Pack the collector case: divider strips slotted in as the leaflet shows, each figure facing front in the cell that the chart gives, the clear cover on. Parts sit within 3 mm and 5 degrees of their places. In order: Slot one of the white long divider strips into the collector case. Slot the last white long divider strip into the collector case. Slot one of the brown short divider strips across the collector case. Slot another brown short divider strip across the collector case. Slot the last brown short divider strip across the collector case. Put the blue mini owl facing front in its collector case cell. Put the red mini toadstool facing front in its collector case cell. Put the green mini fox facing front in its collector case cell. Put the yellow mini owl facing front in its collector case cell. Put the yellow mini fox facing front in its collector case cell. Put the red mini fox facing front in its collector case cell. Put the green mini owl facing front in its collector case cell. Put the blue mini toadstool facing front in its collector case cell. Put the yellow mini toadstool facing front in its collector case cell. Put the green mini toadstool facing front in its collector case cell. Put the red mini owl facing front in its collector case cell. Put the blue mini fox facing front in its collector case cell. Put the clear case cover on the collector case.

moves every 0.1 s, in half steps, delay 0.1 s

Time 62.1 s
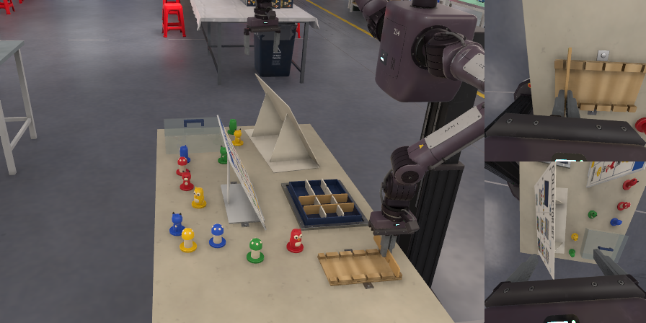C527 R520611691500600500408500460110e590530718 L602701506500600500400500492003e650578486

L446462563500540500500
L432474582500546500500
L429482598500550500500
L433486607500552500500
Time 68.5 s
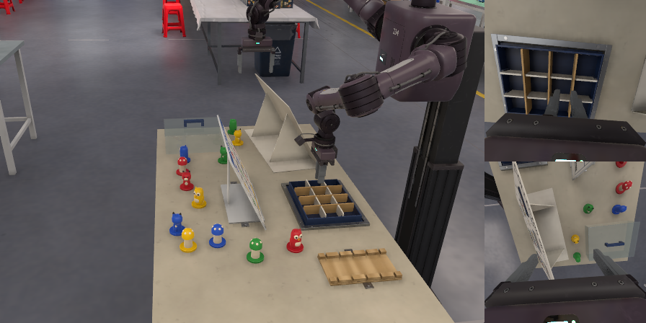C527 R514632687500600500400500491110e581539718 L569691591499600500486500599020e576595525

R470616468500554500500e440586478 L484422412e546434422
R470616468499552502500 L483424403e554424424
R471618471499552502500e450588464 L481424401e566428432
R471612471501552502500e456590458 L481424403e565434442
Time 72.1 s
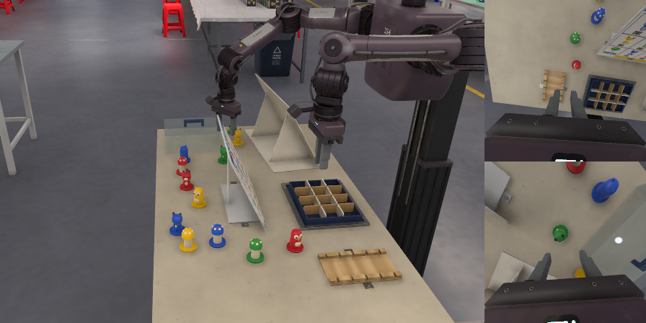C527 R485684664500600500420500560056e545579697 L551636509500600501477499597020e621555492

B541481548
B541481548
B538483545
B532485539
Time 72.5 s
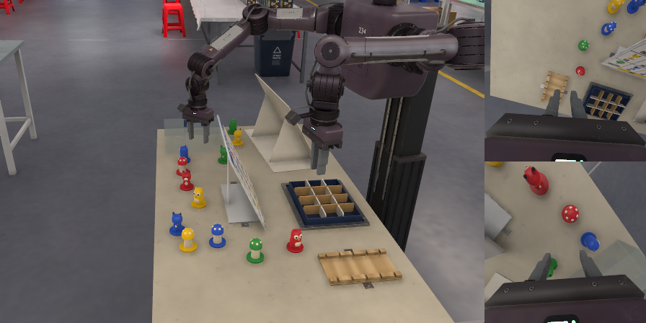C527 R460684645500600500412500548056e515578688 L548636502500600501463500593020e621556495

B525488530
B517492520
B507497509
hold
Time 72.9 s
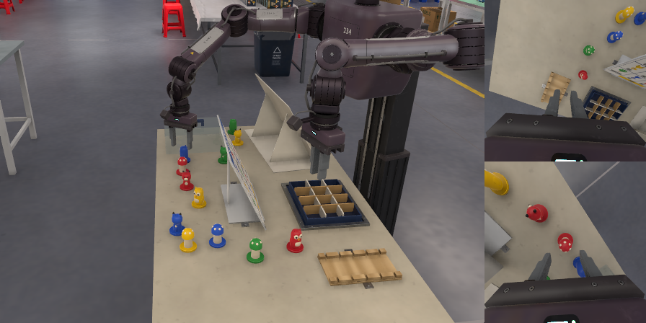C527 R448684633501600500409500540056e497578679 L547636497500600501455500590020e621556497

hold
hold
hold
hold
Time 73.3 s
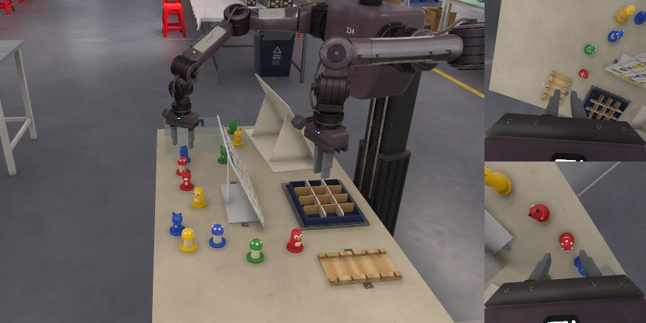C527 R449683633500600500409500541056e497578678 L549636497500600501455499590020e622556497

hold
hold
hold
hold
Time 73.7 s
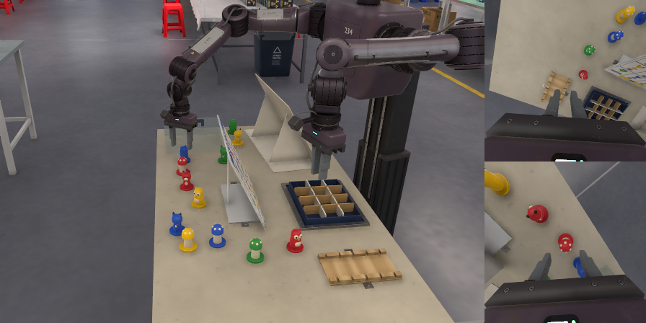C527 R448684633500600500409500541056e497578678 L548636497500600501456500590020e621556497

hold
hold
hold
R501504503
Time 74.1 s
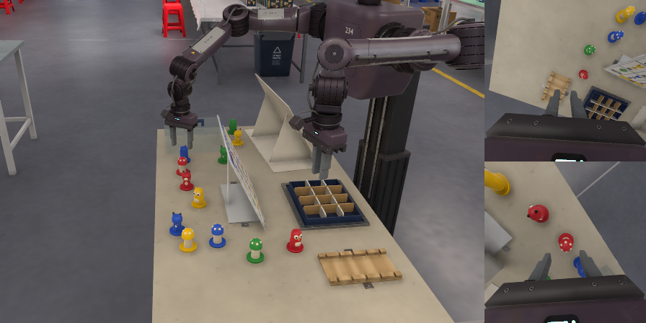C527 R448684633500600500409500541056e497578678 L548636497500600501455499590020e621556497

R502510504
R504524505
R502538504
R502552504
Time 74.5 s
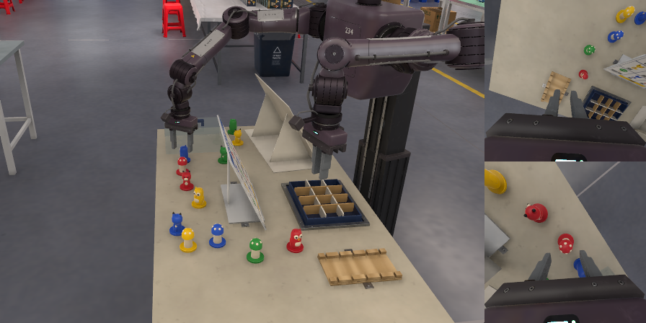C527 R448688633500600500409500541056e497580677 L548636497500600501455499590020e621556497

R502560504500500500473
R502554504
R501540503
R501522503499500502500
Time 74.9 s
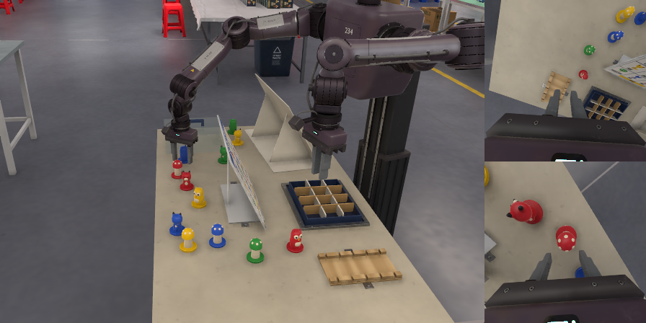C527 R448700633501600500409501540046e497588673 L548636497500600501455499590020e621556497

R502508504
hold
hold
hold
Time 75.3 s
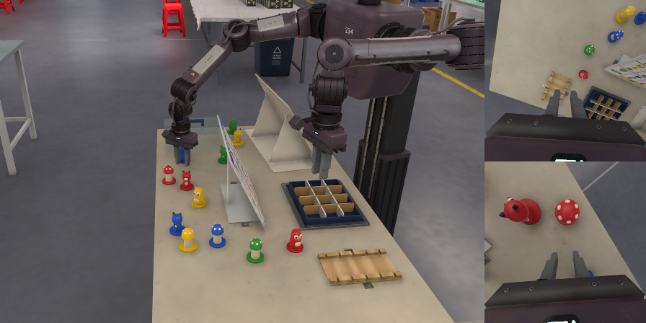C527 R448703634500600500409500541029e498590672 L548636497500600501455499590020e621556497

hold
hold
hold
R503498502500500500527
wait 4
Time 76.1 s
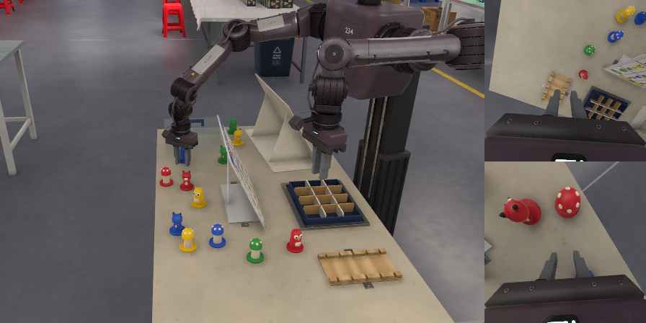C527 R448703634500600500409500541039e498590672 L548636497500600501455499590020e621556497

hold
R503496502
R503492502
R501480503500498500500
